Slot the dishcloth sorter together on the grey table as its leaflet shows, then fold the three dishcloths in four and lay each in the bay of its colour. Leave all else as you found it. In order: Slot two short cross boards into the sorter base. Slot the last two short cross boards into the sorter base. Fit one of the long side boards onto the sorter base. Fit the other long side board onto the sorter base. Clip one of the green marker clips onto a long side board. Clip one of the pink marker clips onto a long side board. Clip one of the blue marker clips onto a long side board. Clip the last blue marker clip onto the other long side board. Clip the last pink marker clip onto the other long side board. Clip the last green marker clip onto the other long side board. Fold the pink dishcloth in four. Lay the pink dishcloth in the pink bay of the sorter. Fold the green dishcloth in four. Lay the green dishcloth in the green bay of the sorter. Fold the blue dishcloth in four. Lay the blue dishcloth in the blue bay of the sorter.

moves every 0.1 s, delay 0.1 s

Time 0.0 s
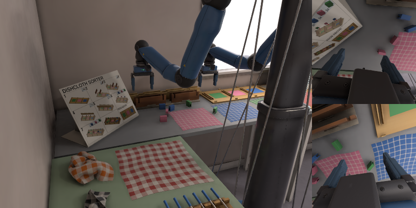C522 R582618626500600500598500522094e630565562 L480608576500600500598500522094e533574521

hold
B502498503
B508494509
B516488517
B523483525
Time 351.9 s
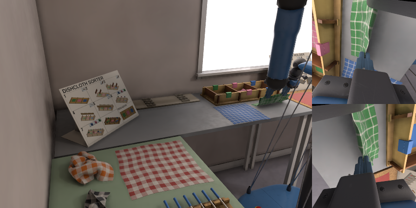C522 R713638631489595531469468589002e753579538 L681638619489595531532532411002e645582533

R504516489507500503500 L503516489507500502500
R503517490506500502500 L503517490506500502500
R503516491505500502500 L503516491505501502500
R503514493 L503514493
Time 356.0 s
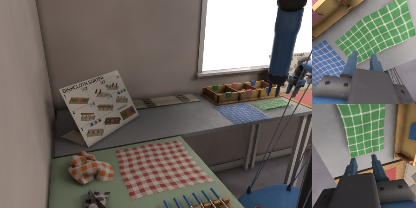C522 R725637632493598517467482592041e746581544 L689634623495600508594507466039e653579548

R506497507497500499500 L505499503499485499503
R506497507496500499500 L505500503498485498500
R507497507496500498504 L505500503498485498500
R506497507496500498500 L505500503499485498500
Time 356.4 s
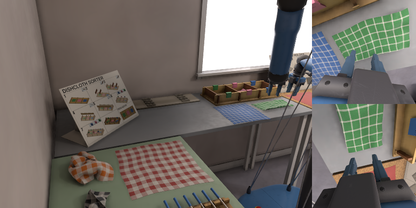C522 R728635635495599512466487593045e744582550 L691634624496600505599505489042e655577552

R506497507496500499500 L505500503499485498504
R506497507496500499500 L505499503499485498500
R506496507496500498503 L505499503499485499500
R506496507496500498500 L505500503499485499500
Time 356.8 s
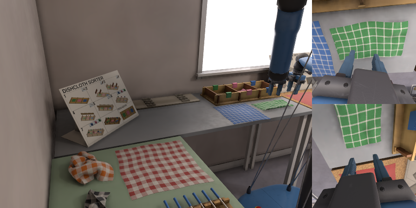C522 R730634638497600506466494594048e743582556 L693634625498600502599502512046e656576554

R506497507497500498500 L505500503498486498504
R506498506497500499500 L504499503499488498500
R504498504497500499500 L503499502499491499500
R502498503 L502500501499494499500
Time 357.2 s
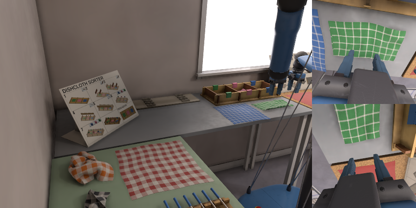C522 R733633641499600501466499594048e742582562 L695634627499600500595501530050e657575556

L501500501500496500500
R501499500
hold
hold
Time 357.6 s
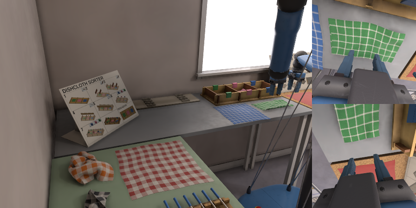C522 R733633641499600500466499594048e742582562 L696634627499600500594501533050e658575557

hold
L500502500
L500505501
L500510502500500499500
R500500500 L500515503
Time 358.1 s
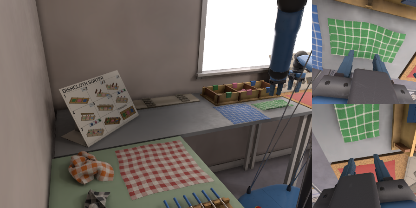C522 R733633641499600501466499594048e742582562 L696636627500600500594500533050e658575557

L500518504
L500520504
L500521503
L500521502
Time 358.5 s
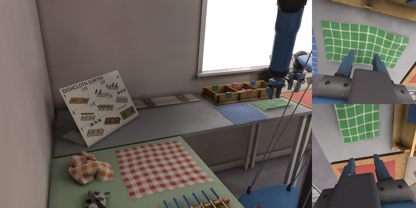C522 R733633642499600501466499594048e742582562 L696644629500600500594500533050e658574559

L500518502
L500514501
L500509500
L500505500
